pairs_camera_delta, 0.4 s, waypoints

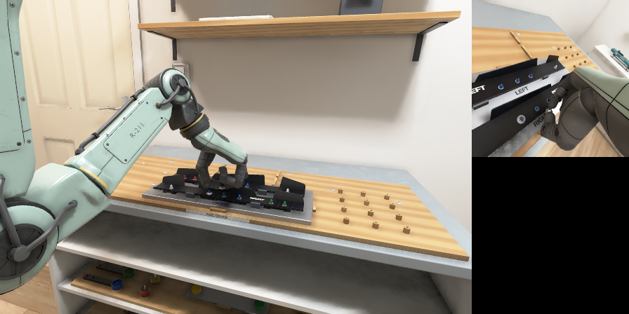R -32 79 642, -8 93 35, 98 1 19, 1, tips 22 40 129, 24 69 131, 8 52 85, -13 50 75. Base. Camera 312, 3 -96 -27

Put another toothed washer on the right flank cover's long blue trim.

position x=+1 y=+2 z=+6 rotation rx=-0.1 ry=+0.2 rz=-0.3 grip=-1 thumb thumb_x=+0 thumb_y=+2 thumb_z=-1 index index_x=+0 index_y=-2 index_z=-1 middle middle_x=+0 middle_y=+0 middle_z=+1 ring ring_x=+0 ring_y=+0 ring_z=+0 | base forward=+0 left=+0 turn_left=+0.0
